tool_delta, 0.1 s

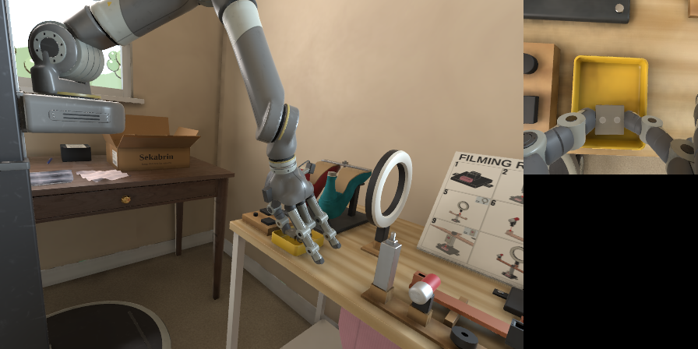R 103 270 596, 26 94 22, 63 0 -77, 26, tips 0 -27 175, 30 102 174, 0 22 178, -30 102 174. Base. Camera 312, 2 22 98, 100 -8 0

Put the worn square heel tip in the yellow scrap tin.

R500500500500500500503t500497500i500502499m500502500r500502499 B500500500
